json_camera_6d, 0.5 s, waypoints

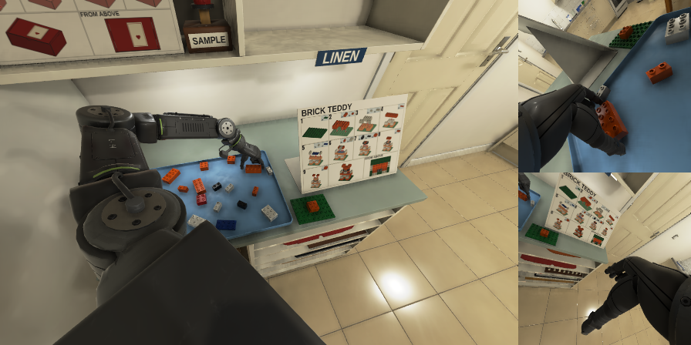R 380 178 168, 0 66 75, 34 -71 62, 81, tips 13 -10 103, 18 89 104, 3 90 105, -11 90 102, -24 88 86. L -26 -21 705, 0 66 75, -100 0 1, 51, tips 12 4 104, 12 -82 105, 5 -36 62, -9 -34 55, -18 -33 50. Base. Head 43 49. Camera 540, 0 -66 -75
{"right": {"position": [0.380, 0.178, 0.168], "rotation": [-0.940, -0.255, 0.228, 0.342, -0.708, 0.618], "gripper": 0.081, "thumb": [0.013, -0.010, 0.103], "index": [0.018, 0.089, 0.104], "middle": [0.003, 0.090, 0.105], "ring": [-0.011, 0.090, 0.102], "little": [-0.024, 0.088, 0.086]}, "left": {"position": [-0.026, -0.021, 0.705], "rotation": [-0.005, 0.750, -0.661, -1.000, -0.001, 0.006], "gripper": 0.051, "thumb": [0.012, 0.004, 0.104], "index": [0.012, -0.082, 0.105], "middle": [0.005, -0.036, 0.062], "ring": [-0.009, -0.034, 0.055], "little": [-0.018, -0.033, 0.050]}, "base": [0.000, 0.000, 0.000], "head": [0.749, 0.849]}

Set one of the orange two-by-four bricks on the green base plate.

{"right": {"position": [0.381, 0.179, 0.169], "rotation": [-0.938, -0.261, 0.226, 0.346, -0.705, 0.619], "gripper": 0.081, "thumb": [0.013, -0.010, 0.103], "index": [0.018, 0.089, 0.104], "middle": [0.003, 0.090, 0.105], "ring": [-0.011, 0.090, 0.102], "little": [-0.024, 0.088, 0.086]}, "left": {"position": [-0.026, -0.020, 0.707], "rotation": [-0.005, 0.750, -0.661, -1.000, -0.001, 0.005], "gripper": 0.038, "thumb": [0.013, -0.006, 0.105], "index": [0.012, -0.074, 0.105], "middle": [0.005, -0.036, 0.062], "ring": [-0.009, -0.034, 0.055], "little": [-0.018, -0.033, 0.050]}, "base": [0.000, 0.000, 0.000], "head": [0.747, 0.849]}
